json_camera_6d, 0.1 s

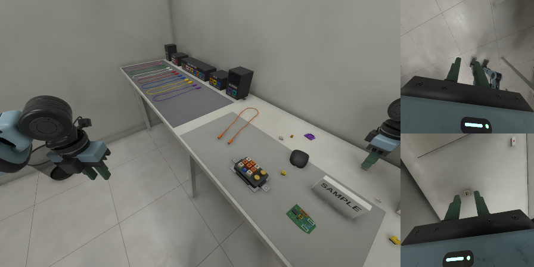R 613 103 516, 7 82 57, -89 32 -34, 32. L -298 123 422, 0 74 67, 100 0 0, 30. Base. Head 0 43. Camera 458, 0 -73 -68
{"right": {"position": [0.613, 0.103, 0.516], "rotation": [0.460, 0.480, -0.747, -0.885, 0.316, -0.342], "gripper": 0.032}, "left": {"position": [-0.298, 0.123, 0.422], "rotation": [-0.002, -0.674, 0.739, 1.000, -0.004, -0.001], "gripper": 0.030}, "base": [0.000, 0.000, 0.000], "head": [-0.001, 0.751]}

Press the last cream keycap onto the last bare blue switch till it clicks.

{"right": {"position": [0.612, 0.094, 0.508], "rotation": [0.460, 0.481, -0.747, -0.885, 0.315, -0.342], "gripper": 0.032}, "left": {"position": [-0.298, 0.123, 0.422], "rotation": [-0.001, -0.674, 0.739, 1.000, -0.004, -0.002], "gripper": 0.030}, "base": [0.000, 0.000, 0.000], "head": [-0.001, 0.750]}
